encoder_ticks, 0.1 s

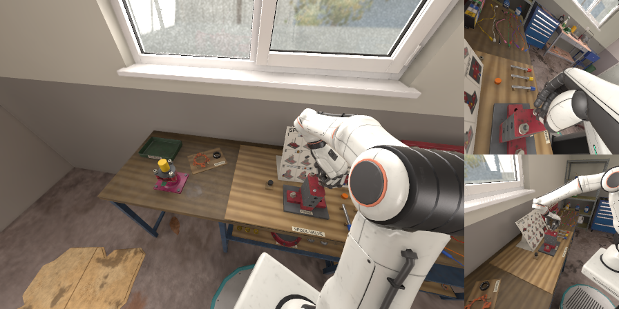R joints -26 24 95 -66 106 100, 562 98 222, -1 -6 -100, -15 -99 6, 0, tips 22 62 172, 33 82 176, 8 83 176, -14 58 87, -31 57 77. Torso joints 591. Base. Camera 6 203 807, 56 40 -73, 58 -82 0
1750,2323,3124,1301,3253,3190,0,22,62,172,33,82,176,8,83,176,-14,58,87,-31,57,77,591,0,0,2048

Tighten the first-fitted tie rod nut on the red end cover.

1751,2325,3125,1302,3250,3192,32,21,37,177,34,91,178,9,91,178,-14,58,90,-30,56,83,590,0,0,2048
